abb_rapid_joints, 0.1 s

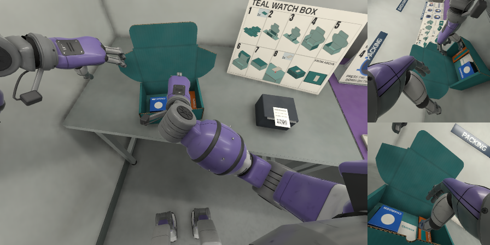R joints 30 13 -53 117 -37 -81 63, 463 -14 972, 50 -2 -86, 85 -16 50, 57, tips 15 11 125, 24 82 125, 6 83 125, -10 41 66. L joints 42 57 -22 124 69 -58 -36, 472 180 1088, 53 0 -85, -30 94 -18, 86, tips 15 3 124, 24 -97 126, 7 -97 125, -10 -40 66. Torso joints 510. Base. Head -6 60. Camera 103 -7 1388, 50 -5 -87, -10 -99 0
T_ROB_R: MoveAbsJ [30.3,13.3,-52.8,117.0,-36.8,-81.2,62.6], vmax, fine, tool0;
T_ROB_R: g_MoveTo 56.7;
T_ROB_R: Set_thumb [14.7,10.6,124.5];
T_ROB_R: Set_index [23.8,82.0,125.4];
T_ROB_R: Set_middle [5.7,82.7,125.1];
T_ROB_R: Set_ring [-9.9,40.5,65.9];
T_ROB_L: MoveAbsJ [41.9,56.9,-21.9,123.8,68.9,-57.8,-36.3], vmax, fine, tool0;
T_ROB_L: g_MoveTo 85.6;
T_ROB_L: Set_thumb [14.7,3.3,124.1];
T_ROB_L: Set_index [24.1,-97.0,125.7];
T_ROB_L: Set_middle [6.6,-97.4,125.4];
T_ROB_L: Set_ring [-10.1,-40.0,66.2];
Set_torso [510.1];
Set_base [0.0,0.0,0.0];
Set_head [-5.8,60.2];

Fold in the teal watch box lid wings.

T_ROB_R: MoveAbsJ [30.5,14.6,-52.5,118.3,-35.4,-80.4,61.7], vmax, fine, tool0;
T_ROB_R: g_MoveTo 56.6;
T_ROB_R: Set_thumb [14.7,10.9,124.5];
T_ROB_R: Set_index [23.8,81.9,125.4];
T_ROB_R: Set_middle [5.8,82.7,125.1];
T_ROB_R: Set_ring [-10.0,40.9,65.4];
T_ROB_L: MoveAbsJ [42.6,56.7,-22.4,123.2,69.5,-58.2,-37.4], vmax, fine, tool0;
T_ROB_L: g_MoveTo 84.2;
T_ROB_L: Set_thumb [14.7,-0.2,124.1];
T_ROB_L: Set_index [24.1,-95.1,125.7];
T_ROB_L: Set_middle [6.6,-95.0,125.4];
T_ROB_L: Set_ring [-10.1,-40.0,66.3];
Set_base [-0.1,0.0,0.0];
